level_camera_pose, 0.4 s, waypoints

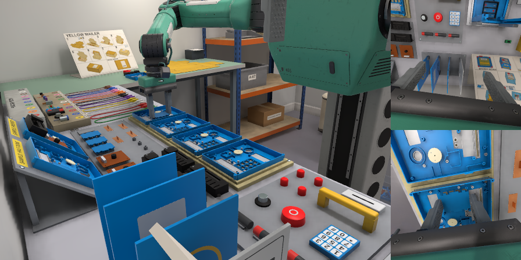R -128 280 880, 0 100 0, -83 0 -56, 50. L 107 14 246, 0 100 0, 47 0 -88, 110. Camera 307, -2 37 93, 100 5 0
R468570470500600500417500444050 L527503312500600500547500412110

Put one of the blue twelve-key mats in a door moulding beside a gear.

R468573470501600500418500443040
